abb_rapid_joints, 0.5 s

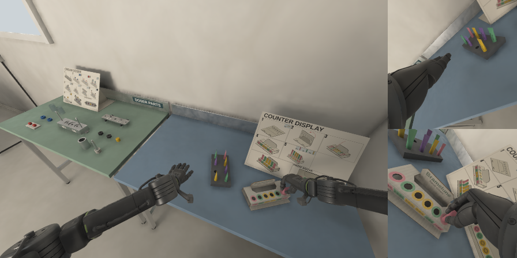R joints 84 94 -132 104 15 -13 70, 371 -481 63, 4 -4 -100, 100 3 3, 5, tips 12 29 105, 20 46 106, 5 48 105, -9 36 47, -18 36 43. L joints 44 22 -75 108 14 -72 55, 463 -41 113, 8 -3 -100, -90 43 -9, 25, tips 46 -87 62, 23 -121 81, 4 -129 86, -15 -122 82, -33 -103 71. Torso joints 862. Base. Camera 135 -21 691, 74 -17 -65, -22 -98 0
T_ROB_R: MoveAbsJ [84.1,93.8,-131.9,104.3,14.7,-12.7,70.5], vmax, fine, tool0;
T_ROB_R: g_MoveTo 4.8;
T_ROB_R: Set_thumb [12.0,29.2,104.6];
T_ROB_R: Set_index [19.8,45.5,105.9];
T_ROB_R: Set_middle [5.0,47.6,105.5];
T_ROB_R: Set_ring [-8.6,36.0,46.6];
T_ROB_R: Set_little [-18.4,35.5,42.9];
T_ROB_L: MoveAbsJ [43.7,22.0,-75.1,107.9,14.1,-71.5,55.2], vmax, fine, tool0;
T_ROB_L: g_MoveTo 24.8;
T_ROB_L: Set_thumb [46.2,-87.4,62.0];
T_ROB_L: Set_index [22.5,-120.5,81.2];
T_ROB_L: Set_middle [3.9,-129.1,85.5];
T_ROB_L: Set_ring [-14.6,-121.9,81.7];
T_ROB_L: Set_little [-33.4,-103.4,71.2];
Set_torso [861.6];
Set_base [0.0,0.0,0.0];

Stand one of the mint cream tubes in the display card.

T_ROB_R: MoveAbsJ [76.0,98.5,-117.0,109.9,36.4,-17.1,48.2], vmax, fine, tool0;
T_ROB_R: g_MoveTo 23.8;
T_ROB_R: Set_thumb [12.9,21.2,104.6];
T_ROB_R: Set_index [19.7,57.1,105.8];
T_ROB_R: Set_middle [5.0,57.3,105.4];
T_ROB_R: Set_ring [-8.6,33.7,53.1];
T_ROB_R: Set_little [-17.5,33.2,48.2];
T_ROB_L: MoveAbsJ [43.8,22.1,-75.0,108.1,14.1,-71.6,55.2], vmax, fine, tool0;
T_ROB_L: Set_thumb [46.3,-87.4,62.0];
T_ROB_L: Set_index [22.5,-120.6,81.0];
T_ROB_L: Set_middle [4.1,-129.1,85.3];
T_ROB_L: Set_ring [-14.5,-121.9,81.7];
T_ROB_L: Set_little [-33.5,-103.7,71.0];
Set_base [0.1,0.1,0.0];
